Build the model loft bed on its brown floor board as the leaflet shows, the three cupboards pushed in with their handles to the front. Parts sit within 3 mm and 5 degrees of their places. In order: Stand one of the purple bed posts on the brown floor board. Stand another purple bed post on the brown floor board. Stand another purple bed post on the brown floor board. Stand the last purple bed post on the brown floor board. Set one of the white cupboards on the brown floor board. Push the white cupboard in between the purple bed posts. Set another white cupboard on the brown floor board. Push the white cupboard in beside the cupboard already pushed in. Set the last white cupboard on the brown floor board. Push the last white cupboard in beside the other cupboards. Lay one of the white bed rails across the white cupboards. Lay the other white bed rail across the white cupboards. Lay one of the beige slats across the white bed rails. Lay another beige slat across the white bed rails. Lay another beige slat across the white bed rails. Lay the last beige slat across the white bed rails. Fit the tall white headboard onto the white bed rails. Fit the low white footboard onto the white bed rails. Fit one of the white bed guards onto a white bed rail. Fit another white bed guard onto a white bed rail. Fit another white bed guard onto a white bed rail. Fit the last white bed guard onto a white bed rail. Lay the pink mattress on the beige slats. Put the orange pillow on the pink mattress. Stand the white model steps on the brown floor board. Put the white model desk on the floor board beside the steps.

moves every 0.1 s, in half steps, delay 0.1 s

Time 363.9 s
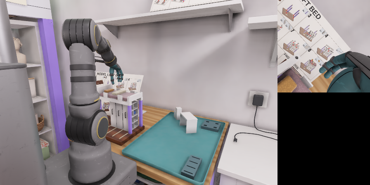C515 R474541483502600503544497590045t513510605i520568606m505567605e461489379

R635496519506468497500t500502500i500499500m500499500
R637498518508468499500t500502500i500498500m500499500
R637500518508468499500t500501500
R635508519508470497500t500502500i500498500m500498500
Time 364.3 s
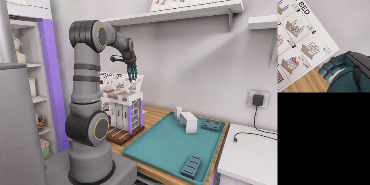C515 R494540486502600506529494595041t513513605i520567606m505566605e464489382

R633518519506472497500t500500499m500499500
R627534518506474497500t500501500
R624548516504476499500
R618560515504478499500
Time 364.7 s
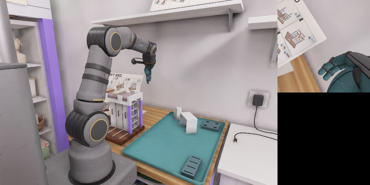C515 R519545490501600509511491599039t513514604i520565606m505565605e478494393

R616568516504482499500
R612572516504482499500t500499500
R610576515504484499500
R608578515504484499500
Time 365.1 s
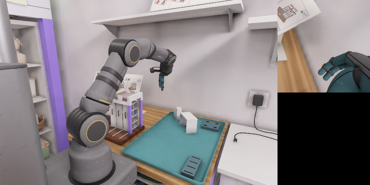C515 R538557493500599511500489599039t513514605i520565606m505565605e493505401

R608578515504486499500
R604578516504486499500
R595578513504486499500
R566576509504490499500
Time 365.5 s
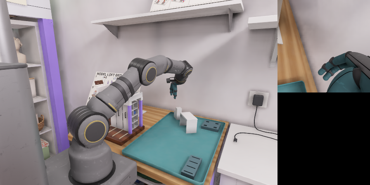C515 R556570496499599513491487599039t513513605i520565606m505565605e506525409

R539570504
R516546501
hold
hold
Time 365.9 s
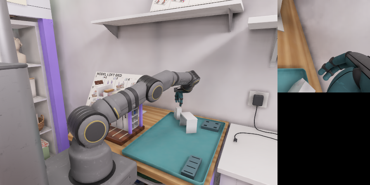C515 R561579496498599514489486598039t513513605i520565606m505565605e510535411

hold
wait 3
R498498500
hold
hold
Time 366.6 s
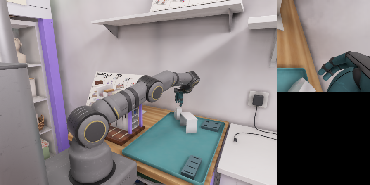C515 R561580496499599514489486598039t513513605i520565606m505565605e510535411

hold
hold
R502512500
R502526500
R502538498
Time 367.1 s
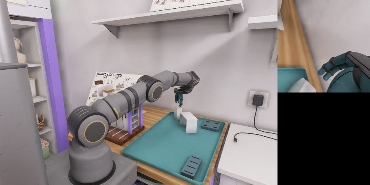C515 R561580496499599514489486598039t513513605i520565606m505565605e510535411

R500538498
R500538498
R500534500
R500526500
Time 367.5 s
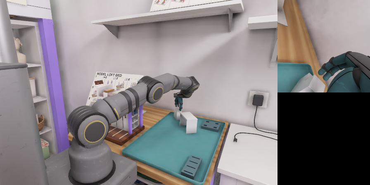C515 R561588496499599514489486598039t513513605i520565606m505565605e511537411

hold
hold
Rt500503500i500496500m500497500
Rt500505500i500494500m500495500
Rt500505500i500494500m500495500
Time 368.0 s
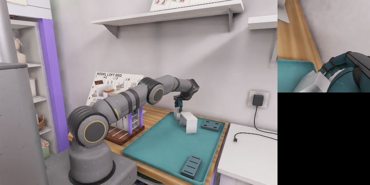C515 R561590496499599514489486598037t513514605i520563606m505563605e511538411

Rt500505500i500494500m500495500
Rt500504500i500493500m500495500
Rt500504500i500493500m500495500
Rt500499500i500499499m500495500
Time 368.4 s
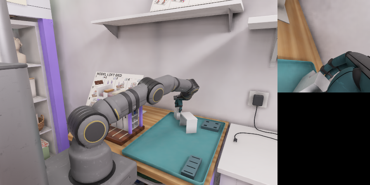C515 R561590496499599514489486598026t513519605i520557606m505558605e511538411

Rt500503499i499497499m500500499
hold
Rt500505499
hold
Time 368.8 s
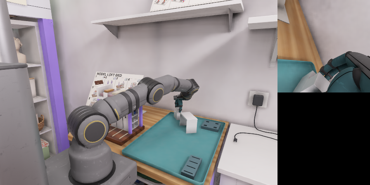C515 R561590496499599514489486598026t513518604i520556606m505557605e511538411

hold
hold
R500496500
R500494500
R500492500
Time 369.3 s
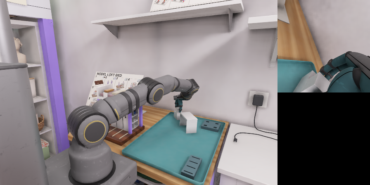C515 R561589496499599514489486598026t512518604i520556606m505558605e511538411

R500486498
R500482498
R502474498
R502472500
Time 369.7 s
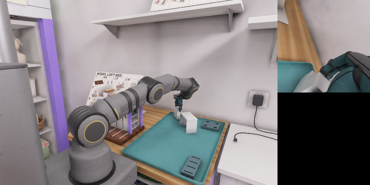C515 R561588496499599514489486598026t512518604i520556606m505558605e511537411

R500478500
Rt502503499m500499500
hold
hold
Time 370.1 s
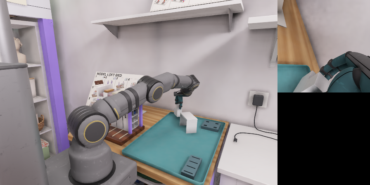C515 R561584496499599514489486598026t512518604i520556606m505558605e510536411

hold
R497476496
R495456495
R488442488
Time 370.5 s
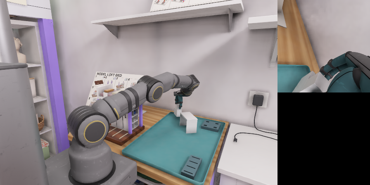C515 R561584496499599514489486598026t513518604i520556606m505557605e510535411

R481446483
R483462484t500504500
hold
hold
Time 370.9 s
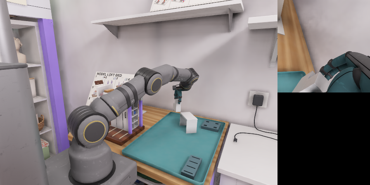C515 R558575494499599514489486598026t513518604i520556606m505557605e508527408

hold
R500498500500498500500
hold
hold
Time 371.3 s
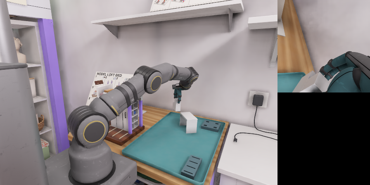C515 R558574494499599514489486598026t513518604i520556606m505557605e508526407

hold
B498504500
B493514501
B487529501
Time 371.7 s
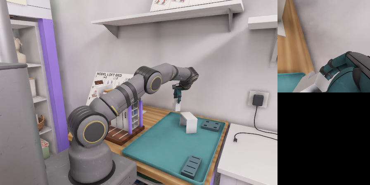C515 R556574494498599514488486598026t513518604i520556606m505557605e506526408

B481542501
B478549501
B478549502
B481543502
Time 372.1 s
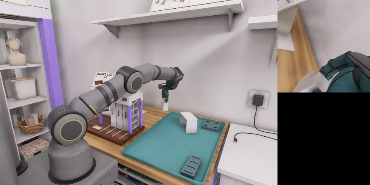C515 R537574498499599514488486598026t513518604i520556606m505557605e491526411

B485532501
B492517500
hold
Rt499503500m500499500
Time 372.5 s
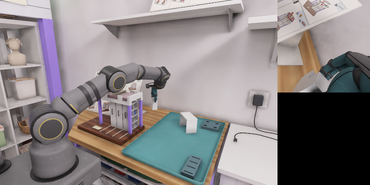C515 R524574500499599514488486598026t513518604i520556606m505557605e476526413

hold
hold
hold
hold
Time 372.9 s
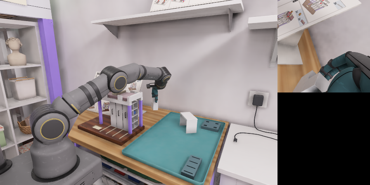C515 R525574500499599514488486598026t512518605i520556606m505557605e476526413

R487474494500508500500
R470448489500516500500
R450414480500524500500
R439398473500530500500
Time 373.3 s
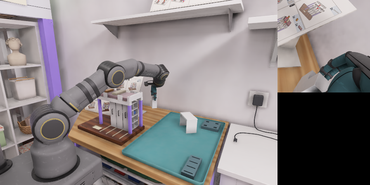C515 R522569499499599514493486599026t512518605i520555606m505557605e474521411

R433386472500534500500
R430382471500536500500t502504499i500498499
R429380473500536500500
R431378473500536500500
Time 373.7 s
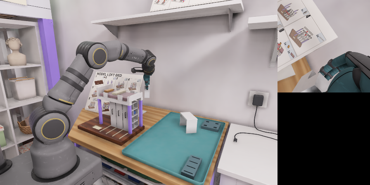C515 R509548494503599514516485598026t513518605i520556605m505557605e456500402

R431378473500536500500
R431380473500536502500
R428382471500536502500
R426384471500538500500
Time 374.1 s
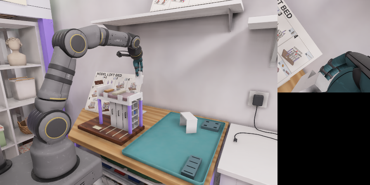C515 R497527489506599514536485592026t513518604i520556605m505557605e442492394

R424394470498542500500
R424408470498548500500
R424428472500550500500
R426448471500550500500
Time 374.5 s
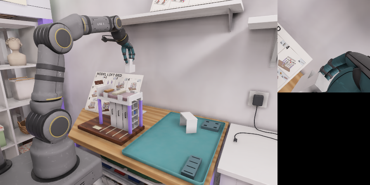C515 R484511484509599511559486580026t513518604i520556605m505557605e434489388

R431468473500550500500
R435484474500550500500
R435494476500550500500
R436498478500550500500
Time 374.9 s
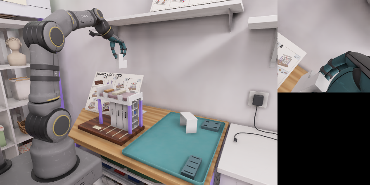C515 R472507479512599508579485559026t513518604i520556605m505557605e431489385

R438498478500550500500
R438500478500550500500
R437500476500550500500
R437502476498550500500t499503500i500498500
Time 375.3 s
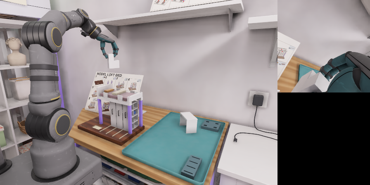C515 R461507475515599505593485533026t513518604i520556605m505557605e429489387

R438504478498550500500
R440512477498548500500
R444526479498548500500
R448542480498550500500
